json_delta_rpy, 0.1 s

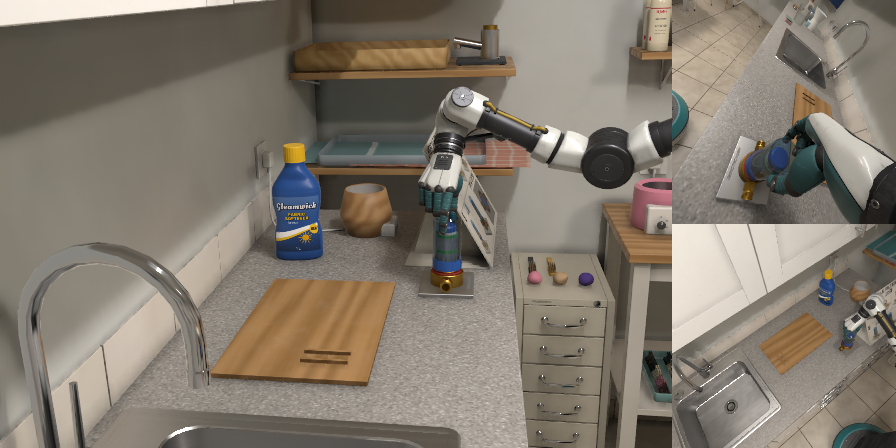R 581 -341 140, 0 0 -100, 35 94 0, 36, tips 15 11 124, 15 81 126, 6 43 74, -10 40 66, -22 39 60. Base. Camera 740 1132 603, 4 -95 -30, -100 -3 -4

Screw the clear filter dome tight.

{"arm": {"grip": 0.36}}
